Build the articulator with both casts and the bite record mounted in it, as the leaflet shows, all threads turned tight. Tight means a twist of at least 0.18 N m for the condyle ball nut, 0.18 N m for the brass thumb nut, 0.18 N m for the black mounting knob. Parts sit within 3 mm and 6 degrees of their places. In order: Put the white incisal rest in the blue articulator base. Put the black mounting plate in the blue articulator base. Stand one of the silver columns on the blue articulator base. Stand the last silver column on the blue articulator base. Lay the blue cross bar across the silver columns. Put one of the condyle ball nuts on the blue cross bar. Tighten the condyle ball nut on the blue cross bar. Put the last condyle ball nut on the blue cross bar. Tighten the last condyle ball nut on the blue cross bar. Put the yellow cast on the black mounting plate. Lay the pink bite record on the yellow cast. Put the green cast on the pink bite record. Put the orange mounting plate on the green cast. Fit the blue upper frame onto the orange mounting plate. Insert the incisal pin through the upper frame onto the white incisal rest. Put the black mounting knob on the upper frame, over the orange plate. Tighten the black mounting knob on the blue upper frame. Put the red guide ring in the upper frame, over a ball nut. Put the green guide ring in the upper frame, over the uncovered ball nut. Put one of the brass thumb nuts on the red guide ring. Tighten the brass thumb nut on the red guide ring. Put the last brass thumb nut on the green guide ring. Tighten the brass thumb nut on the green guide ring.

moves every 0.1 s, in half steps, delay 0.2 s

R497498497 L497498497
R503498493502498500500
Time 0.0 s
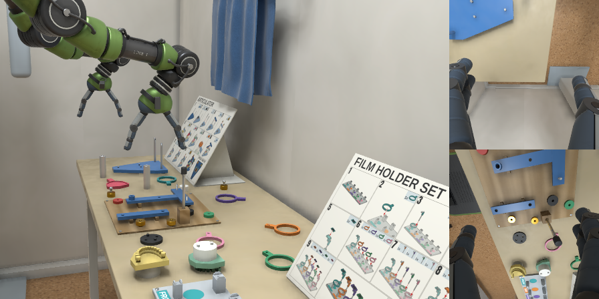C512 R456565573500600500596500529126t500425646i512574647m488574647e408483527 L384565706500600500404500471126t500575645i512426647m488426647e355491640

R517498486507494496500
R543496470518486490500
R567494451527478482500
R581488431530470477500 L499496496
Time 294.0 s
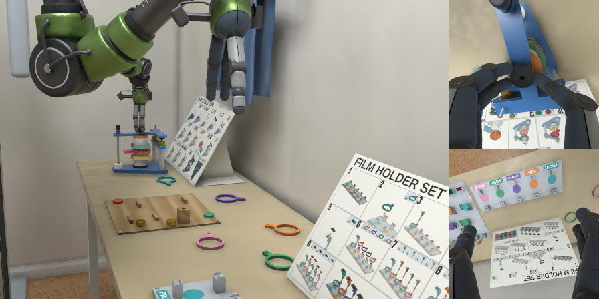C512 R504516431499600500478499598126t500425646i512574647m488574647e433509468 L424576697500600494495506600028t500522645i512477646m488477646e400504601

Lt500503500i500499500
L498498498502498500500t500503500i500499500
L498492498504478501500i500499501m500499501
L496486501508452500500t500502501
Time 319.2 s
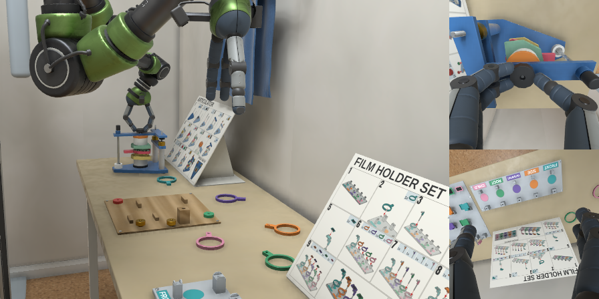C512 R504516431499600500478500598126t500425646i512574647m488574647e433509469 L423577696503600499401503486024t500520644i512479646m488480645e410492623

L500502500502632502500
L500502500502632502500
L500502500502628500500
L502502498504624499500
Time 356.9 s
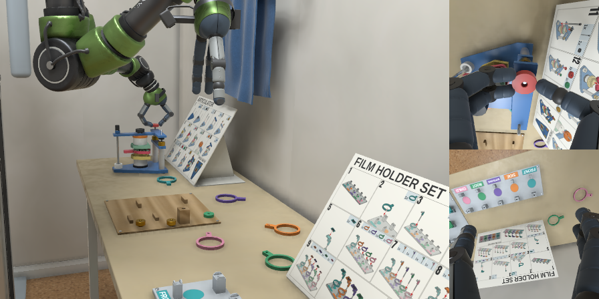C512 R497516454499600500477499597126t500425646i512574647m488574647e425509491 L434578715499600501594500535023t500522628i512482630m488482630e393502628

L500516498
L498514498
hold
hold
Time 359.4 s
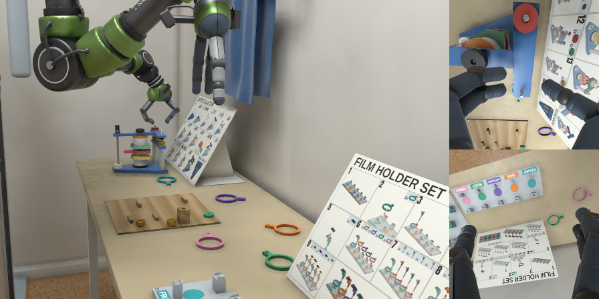C512 R497516454499600500478500597126t500425646i512574647m488574647e425509491 L442572697499600501595500531041t500530629i512471630m488471630e391507613

L546500382498518498500
L546500382500518498500
L548500379500520498500
L548500379498522498500
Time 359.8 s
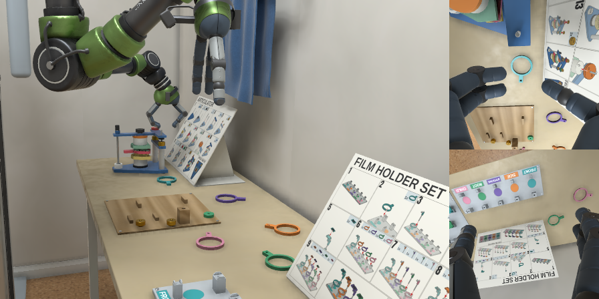C512 R497516454499600500477499597126t500425646i512574647m488574647e425509491 L451572676499600501598501522041t500530629i512471630m488471630e386509600

L548498379498524500500
L548500381498524500500
L549504383498524498500
L547512384498526498500
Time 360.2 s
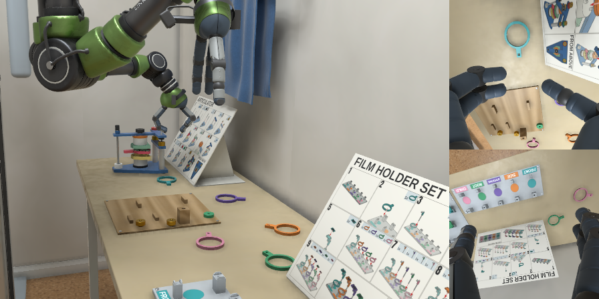C512 R497516454499600500477499597126t500425646i512574647m488574647e425509491 L460572654499600501600501508041t500530629i512471630m488471630e381509593

L547520384498526498500
L547530384498528498500
L545538386498526498500
L545542388498526498500
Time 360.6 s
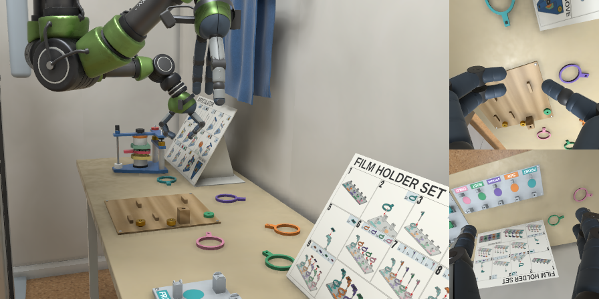C512 R497516454499600500477499597126t500425646i512574647m488574647e425509491 L469574633499600501600501493041t500530629i512471630m488471630e377509591

L546546390498526498500
L546548390500526498500
L544548390500524498500
L544548390498522498500
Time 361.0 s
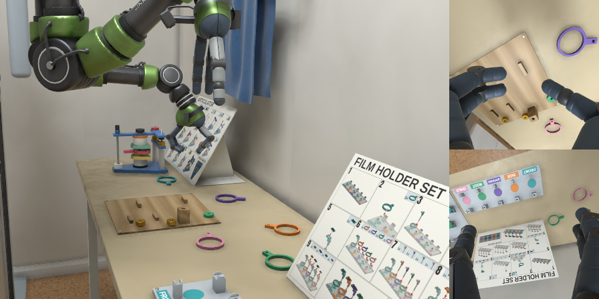C512 R497516454499600500477499597126t500425646i512574647m488574647e425509491 L477582613499600501597501476041t500530629i512471630m488471630e379509594

L544548390498520498500
L546548392498520498500
L545546394498518498500
L541544403498516498500
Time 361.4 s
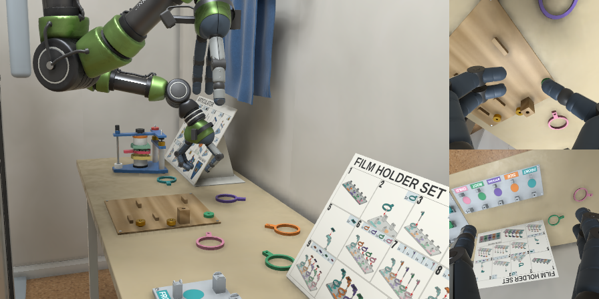C512 R497516454499600500477499597126t500425646i512574647m488574647e425509491 L485591593499600501593501463041t500530629i512471630m488471630e387509595

L530542428498510498500
L517540457498506498500
L506526480
hold
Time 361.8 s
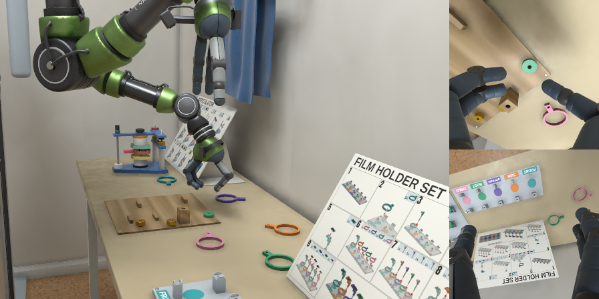C512 R497516454499600500477499597126t500425646i512574647m488574647e425509491 L493599576500600501589501454041t500530629i512471630m488471630e399507593

hold
hold
L498500502500500500500
hold
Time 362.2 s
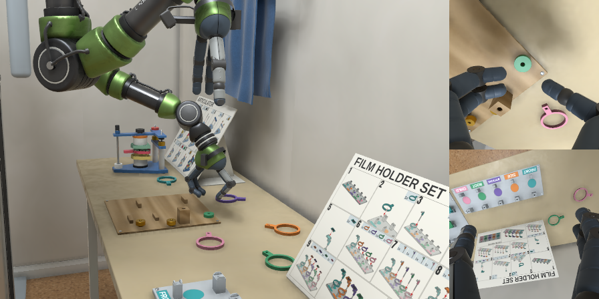C512 R497516454499600501477499597126t500425646i512574647m488574647e425509491 L494602573500600500588500453041t500530629i512471630m488471630e402507592

hold
L498498500
hold
R496498501 L498508500
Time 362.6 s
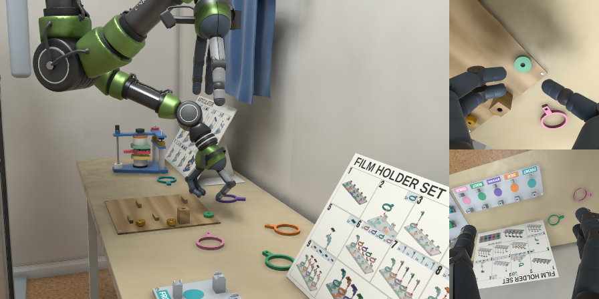C512 R497516454499600501477499597126t500425646i512574647m488574647e425509491 L494603573500600500588500453041t500530629i512471630m488471630e402507592

L496528501
L496548501
L498562500
L498562500
L498548502
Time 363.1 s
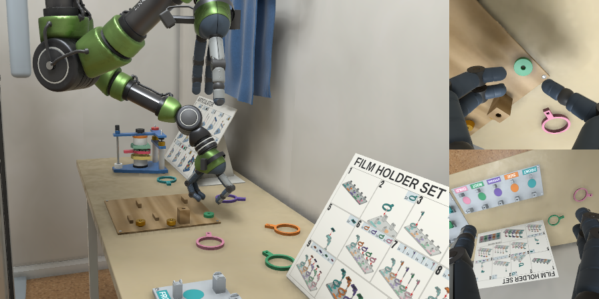C512 R497516454499600501477499597126t500425646i512574647m488574647e425509491 L494607573500600500588500453041t500530629i512471630m488471630e405506592

L497530503
hold
L496504501t500501501
hold
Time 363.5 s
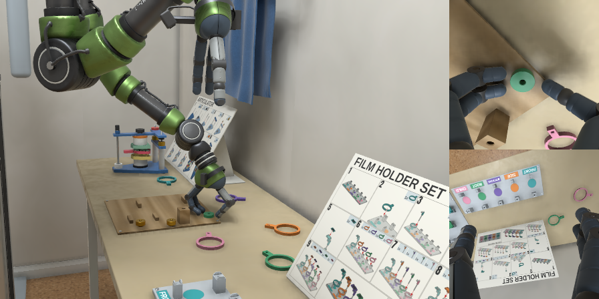C512 R497516454499600500477499597126t500425646i512574647m488574647e425509491 L494616573500600500588500453041t500529629i512471630m488471630e414504591

hold
Lt500502502
Lt500497501i500505500m500505500
Lt500496501
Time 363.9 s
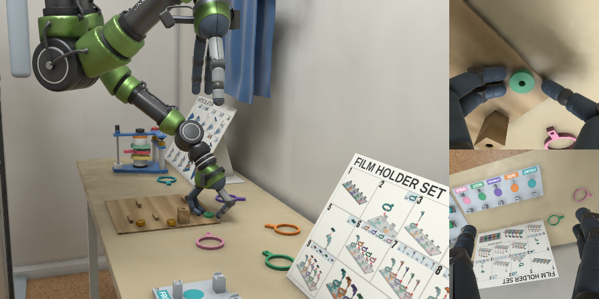C512 R497516454499600501477499597126t500425646i512574647m488574647e425509491 L494616573500600500588499453040t500529628i512472630m488471630e414504591

hold
Lt500496501i500505501m500505501
Lt500496501
Lt500496501i500505500m500505500
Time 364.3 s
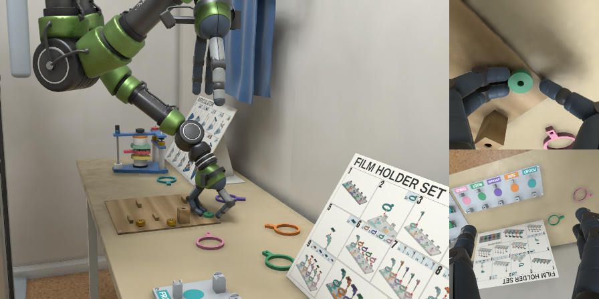C512 R497516454499600501477499597126t500425646i512574647m488574647e425509491 L494616573501600500588499453034t500526629i512476630m488476630e414504591

Lt500496501i500505500m500505500
Lt500496501i500505500m500505500
Lt500501501i500502500m500505500
Lt500499499i500501499m500501499
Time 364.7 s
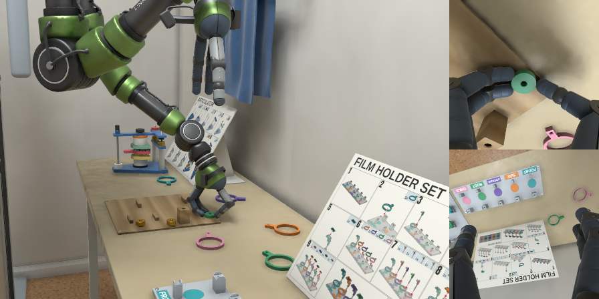C512 R497516454499600501477499597126t500425646i512574647m488574647e425509491 L494616573501600500588499453025t500523629i512481631m488481631e414504591

Lt500496498i500502498m500502498
hold
Li500502499
hold
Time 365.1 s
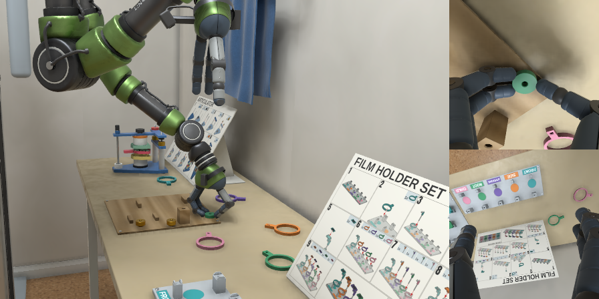C512 R497516454499600501477499597126t500425646i512574647m488574647e425509491 L494616573501600500588499453023t500522628i512482630m488482631e414504591

hold
L492490502i500503499
L491474506
L488456521500498500500
L480444541500494500500
L469434566500488500500
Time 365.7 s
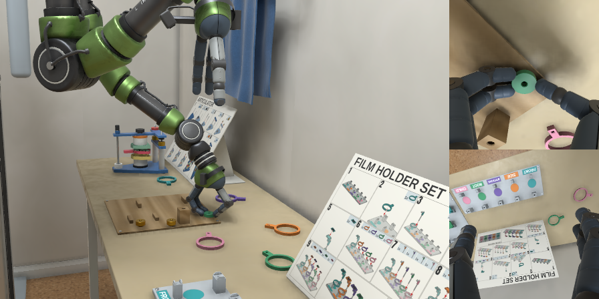C512 R497516454499600501477499597126t500425646i512574647m488574647e425509491 L494615573500600500588500453023t500522629i512482631m488482631e412504591

L463426584500484500500
L459424593500480500500
L457422597502478500500
L457422597502478500500
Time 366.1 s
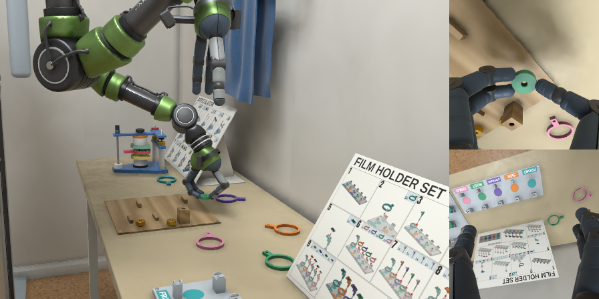C512 R497516454499600501477499597126t500425646i512574647m488574647e425509491 L489604583500600500591500458023t500522629i512482631m488482631e397508594

L457422597502478502500
L456422598500476502500
L456424599500476502500
L454428602500474500500
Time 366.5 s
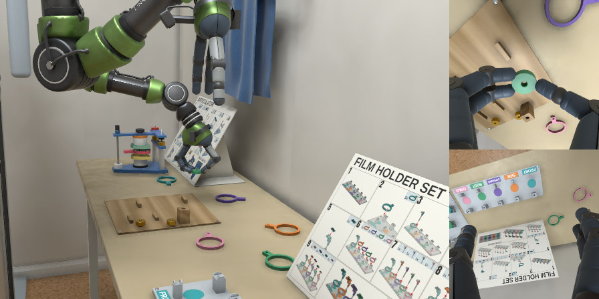C512 R497516454499600501477499597126t500425646i512574647m488574647e425509491 L482590600501600500596499471023t500522629i512482631m488482631e383509595

L455434604502474500500
L452448611502472502500
L449462615502472502500
L448480618500472502500
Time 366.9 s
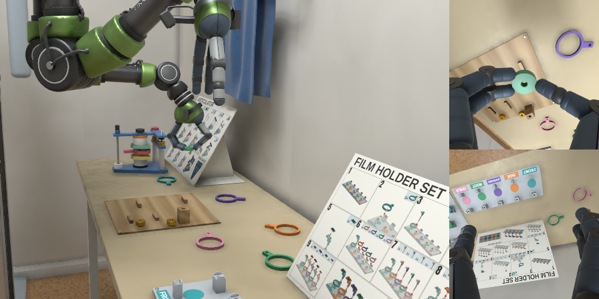C512 R497516454499600501477499597126t500425646i512574647m488574647e425509491 L474577618501600499599499486023t500522629i512482631m488482631e376508592

L448490620502472500500
L448498622502472500500
L446500622502474502500
L446500622500474502500
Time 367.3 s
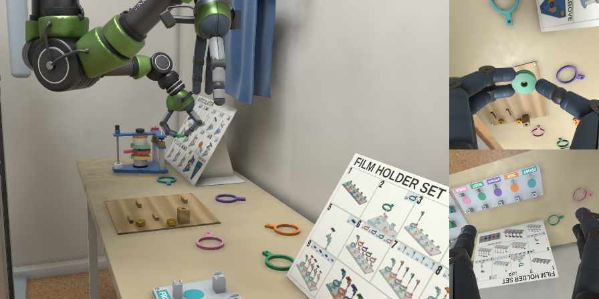C512 R497516454499600501477499597126t500425646i512574647m488574647e425509491 L466572639501600499600499503023t500522629i512482631m488482631e376508590

L446498622502476502500
L446500622502478502500
L448500622502480500500
L450500619500480500500
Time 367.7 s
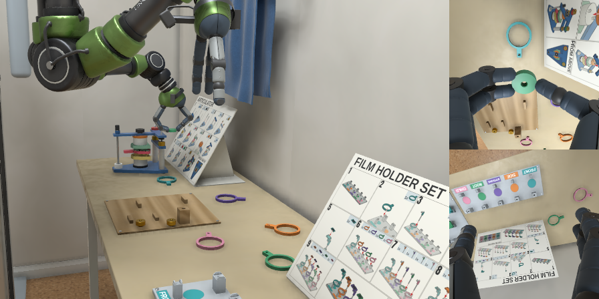C512 R497516454499600501477499597126t500425646i512574647m488574647e425509491 L456572660501600499598500519023t500522629i512482631m488482631e382509593

L450500611500482500500
L460502590502488502500
L469508564502492502500
L483512534
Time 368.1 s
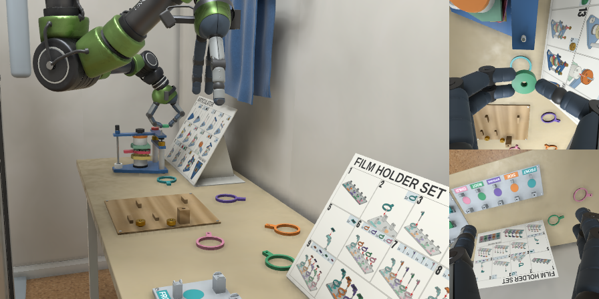C512 R497516454499600501477499597126t500425646i512574647m488574647e425509491 L448572682501600499595499531023t500522629i512482631m488482631e387508602

L493514514
L497510503
hold
hold
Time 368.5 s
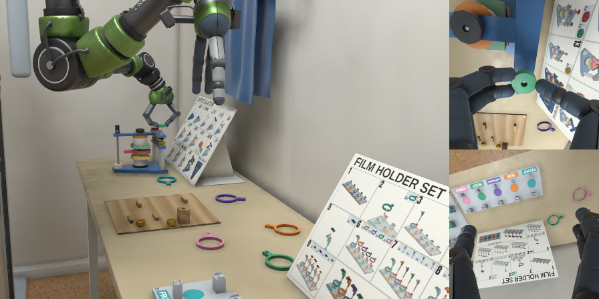C512 R497516454499600500477499597126t500425646i512574647m488574647e425509491 L444574690500600500594500535023t500522629i512482631m488482631e389508607

L500500498
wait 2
L499504496500498500500
L501508494502498500500
L501510494
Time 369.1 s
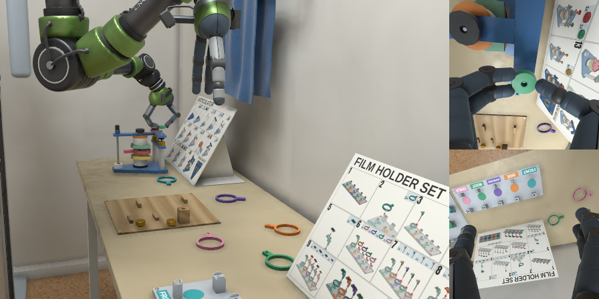C512 R497516454499600500477499597126t500425646i512574647m488574647e425509491 L444575690500600500594500535023t500522629i512482631m488482631e389508607

L499510496
L500510498
L500512498
hold
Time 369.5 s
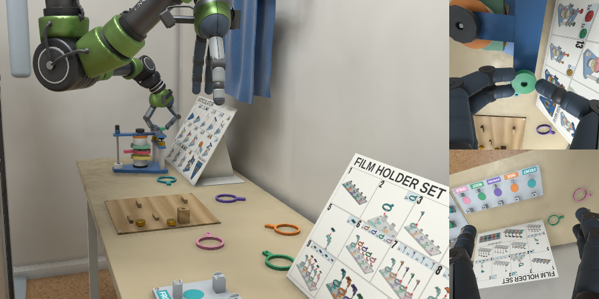C512 R497516454499600500477499597126t500425646i512574647m488574647e425509491 L444577690500600501594499535023t500522629i512482631m488482631e389508607

hold
hold
L498508498
L498514498
